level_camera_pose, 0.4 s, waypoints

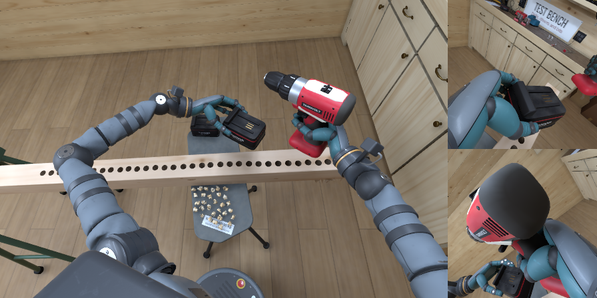R 126 507 356, -86 18 48, 49 0 87, 0, tips 14 41 119, 17 55 122, 5 46 121, -11 51 120, -27 64 109. L -30 611 429, 70 51 -50, -57 -2 -82, 70, tips 17 -8 125, 21 -93 126, 4 -93 125, -13 -92 121, -29 -90 109. Camera 1706, -9 87 49, 99 10 0
R532627339414518548549500587000t500500500i500500500m500500500r500500500l500500500 L493653357570551450443498418070t500500500i500500500m500500500r500500500l500500500

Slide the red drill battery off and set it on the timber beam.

R532626339414520548549500587000t506529484i503484494m500496498r500498499l500499500 L479657357574550454447501415054t503450485i500525499m501516499r501507501l501502501
